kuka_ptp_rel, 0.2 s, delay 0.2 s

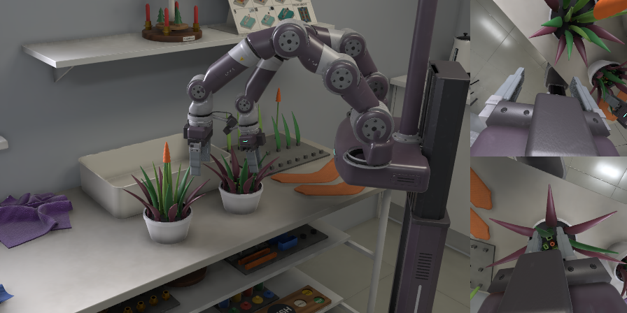R joints -18 33 35 81 9 42 -159, 406 -49 166, -22 4 -98, 18 98 0, 33. L joints 6 37 8 84 0 51 -6, 523 238 284, 0 0 -100, 0 -100 0, 94. Torso joints 795. Base. Camera 144 1649 922, 18 -90 -39, -98 -20 2

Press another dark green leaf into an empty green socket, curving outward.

R: PTP_REL {A1 5.16, A2 -5.20, A3 0.32, A4 4.20, A5 1.78, A6 -0.11, A7 5.40}
L: PTP_REL {A1 0.00, A2 0.08, A3 -0.02, A4 -0.08, A5 0.00, A6 0.05, A7 0.00}
